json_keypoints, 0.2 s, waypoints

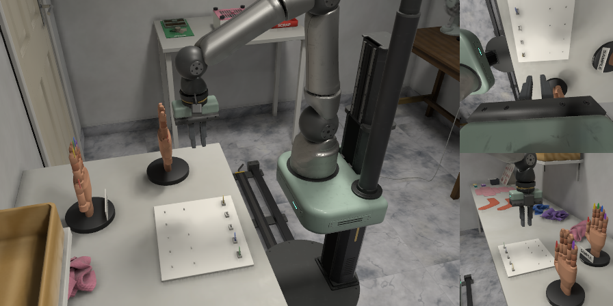R 415 67 223, -3 0 -100, 100 -2 -3, 16. Camera 561 989 841, -20 -79 -58, -97 24 0
{"arm": {"points": [418.6, 66.8, 343.1, 397.4, 66.9, 223.7, 432.9, 66.3, 222.6]}}

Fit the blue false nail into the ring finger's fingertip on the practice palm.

{"arm": {"points": [403.5, 109.7, 318.1, 383.6, 110.6, 198.5, 419.1, 109.8, 197.8]}}
